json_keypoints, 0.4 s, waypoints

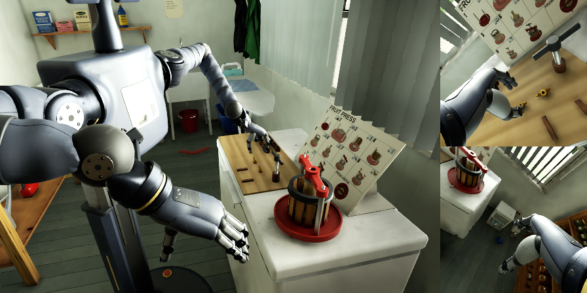R 430 -311 326, 0 0 -100, 87 50 0, 96, tips 15 -12 123, 21 106 124, 4 106 125, -13 107 122, -28 104 102. L 338 459 92, 0 -1 -100, -86 -52 0, 48, tips 15 -15 124, 24 -78 125, 6 -79 126, -10 -40 66, -22 -39 59. Base. Camera 579 -576 667, -33 82 -46, 93 35 -5
{"right": {"points": [430.7, -310.6, 445.7, 379.8, -339.4, 325.9, 480.5, -281.9, 325.4], "thumb": [14.9, -12.0, 123.1], "index": [21.1, 105.6, 124.2], "middle": [3.9, 106.3, 125.3], "ring": [-12.6, 106.7, 121.6], "little": [-28.2, 104.4, 102.2]}, "left": {"points": [338.2, 459.7, 212.0, 309.0, 441.6, 92.1, 367.5, 476.7, 92.0], "thumb": [14.7, -15.3, 124.3], "index": [23.7, -78.3, 125.4], "middle": [6.4, -78.7, 125.6], "ring": [-9.9, -40.0, 65.9], "little": [-21.5, -38.8, 59.1]}, "base": [0.0, 0.0, 0.000]}

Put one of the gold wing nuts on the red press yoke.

{"right": {"points": [430.7, -310.7, 445.6, 379.8, -339.6, 325.9, 480.5, -282.0, 325.4]}, "left": {"points": [320.4, 477.1, 178.3, 291.5, 458.6, 58.4, 349.5, 494.5, 58.2], "thumb": [14.7, -15.6, 124.3], "index": [23.7, -78.2, 125.5], "middle": [6.5, -78.6, 125.6], "ring": [-9.9, -39.9, 66.3], "little": [-20.7, -39.5, 59.3]}}
